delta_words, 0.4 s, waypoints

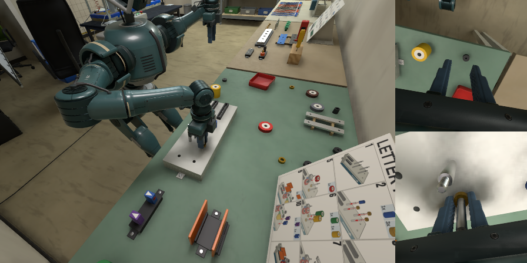R -4 486 438, 0 100 0, 44 0 90, 22. L 58 301 977, 0 100 0, 44 0 90, 31. Base. Camera 542, -3 70 71, 100 5 0

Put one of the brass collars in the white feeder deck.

R right 0 open 11 B500500500
